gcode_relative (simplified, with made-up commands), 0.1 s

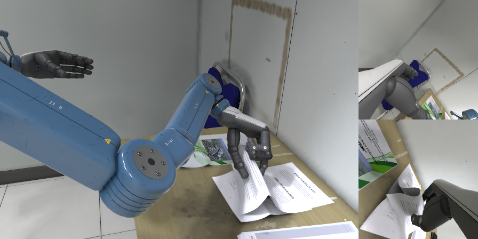R 689 -636 823, -44 -43 -79, 70 -71 -1, 12, tips 21 44 176, 22 91 177, 9 62 105, -14 58 93, -30 56 84. L 623 49 1024, 31 -93 -19, -94 -32 6, 136, tips 21 15 175, 30 -148 177, 6 -149 178, -18 -150 173, -40 -147 146. Camera -53 -932 1380, 71 54 -45, 60 -80 0

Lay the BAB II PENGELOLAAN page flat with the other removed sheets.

T1 G91 G1 X0.5 Y0.2 Z4.4 A0.0 B0.0 C0.0 S2.6
T1 M100 (middle) 0.1 0.4 -1.1
